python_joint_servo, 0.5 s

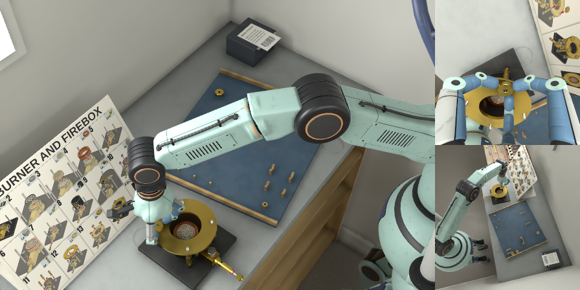R joints -44 55 55 -4 66 103, 472 465 98, 0 0 -100, 54 -84 0, 27, tips 0 -25 132, 15 10 130, -18 14 132. Torso joints 308. Base. Camera -48 901 1229, 39 -49 -78, -79 -61 0
arm.servo_j([-0.770, 0.964, 0.959, -0.068, 1.151, 1.795])
arm.gripper.move(0.027)
arm.move_thumb(0.000, -0.025, 0.132)
arm.move_index(0.015, 0.010, 0.130)
arm.move_middle(-0.018, 0.014, 0.132)
torso.move(0.308)
base.move(0.000, 0.000, 0.000)

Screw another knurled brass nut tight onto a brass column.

arm.servo_j([-0.678, 0.833, 1.075, -0.061, 1.166, 1.498])
arm.gripper.move(0.037)
arm.move_thumb(0.000, -0.027, 0.132)
arm.move_index(0.022, 0.014, 0.133)
arm.move_middle(-0.022, 0.014, 0.133)
